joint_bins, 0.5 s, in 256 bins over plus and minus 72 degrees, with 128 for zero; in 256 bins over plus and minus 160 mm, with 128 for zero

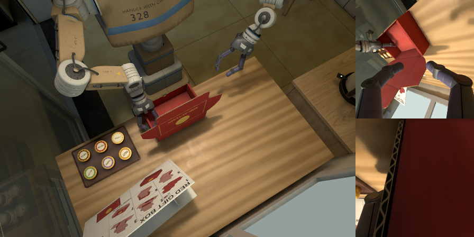R joints 95 24 -126 117 -57 -50 90, 445 -215 819, 61 -2 -79, 3 100 0, 5, tips 0 -17 146, 0 5 144. L joints 108 48 -103 106 -44 22 40, 433 136 1003, 12 -66 -74, 53 67 -51, 39, tips 0 28 146, 0 -27 146. Torso joints 473. Base. Camera 785 -264 1808, -31 16 -94, 49 87 -1

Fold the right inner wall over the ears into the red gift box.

128 128 128 128 128 128 128 134 128 104 129 128 160 130 128 128 128 128 128 128 128 78 128 128 128 128 128 128 128 128 128 128
